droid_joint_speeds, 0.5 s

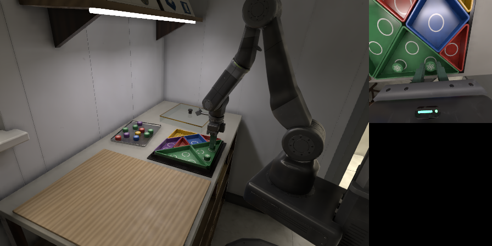R joints -10 37 113 0 30 -13, 419 0 43, -1 0 -100, 39 -92 0, 29. Torso joints 469. Base. Camera -76 727 548, 63 -66 -42, -71 -71 6

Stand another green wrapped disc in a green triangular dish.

[0.00, 0.04, 0.01, 0.00, -0.04, 0.00, 0.77, 0.000, 0.000, 0.000, 0.000]
